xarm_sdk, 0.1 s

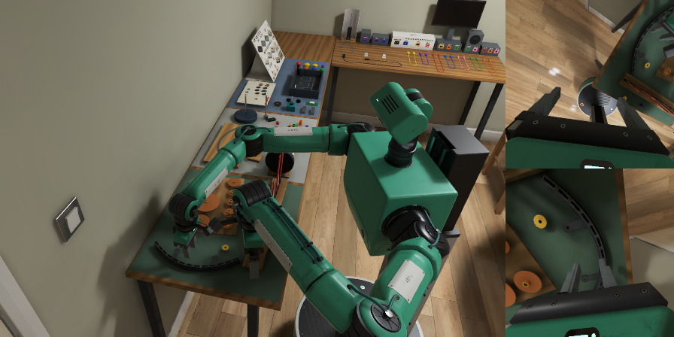R 702 -24 67, -1 -1 -100, 40 92 -2, 36. L 512 212 304, 0 0 -100, 0 -100 0, 110. Base. Camera 582 867 1116, -8 -78 -62, -99 10 1
right.set_servo_cartesian([702.3, -23.6, 66.7, -179.1, 0.0, 156.5])
right.set_gripper_position(278)
left.set_servo_cartesian([511.9, 211.8, 303.6, 179.8, 0.1, 0.0])
left.set_gripper_position(850)
base.move(0.0, 0.0, 0.0)

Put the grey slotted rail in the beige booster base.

right.set_servo_cartesian([707.7, 6.5, 62.6, -179.5, 0.1, 160.0])
left.set_servo_cartesian([511.9, 212.2, 303.4, 179.8, 0.1, 0.0])
